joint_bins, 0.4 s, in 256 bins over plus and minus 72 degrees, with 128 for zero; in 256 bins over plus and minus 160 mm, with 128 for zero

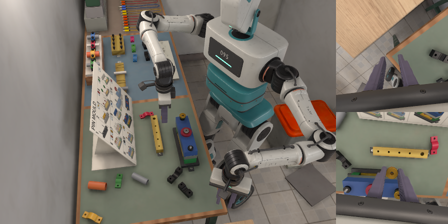R joints 108 12 -100 87 -72 85 -77, 451 -6 156, 0 0 -100, -51 -86 0, 28. L joints 82 67 -79 91 87 -93 -121, 472 414 88, 0 0 -100, 57 -82 0, 31. Torso joints 371. Base. Camera 933 717 1110, -39 -56 -73, -82 57 0

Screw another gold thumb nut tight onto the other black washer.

128 127 128 128 128 128 128 1 128 128 128 128 128 128 128 63 128 128 128 130
